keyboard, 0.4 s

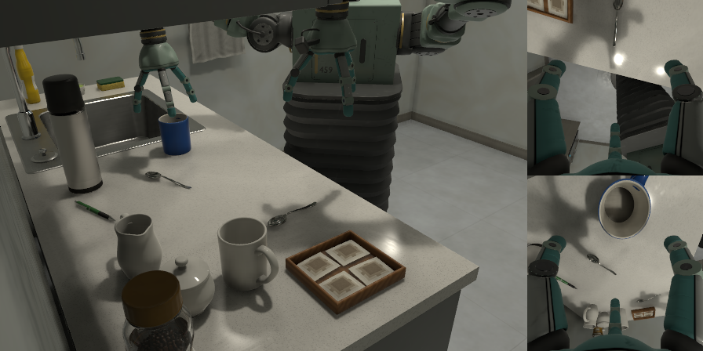R -249 352 1055, 9 99 -11, 98 -11 -19, 142, tips 0 -82 147, 71 41 147, -71 41 147. L 120 276 854, 0 100 0, -98 0 21, 142, tips 0 82 147, 71 -41 147, -71 -41 147. Camera 505, -1 47 88, 100 3 0

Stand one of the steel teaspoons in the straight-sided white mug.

R> d9 f14 w4 k5 q5 l5
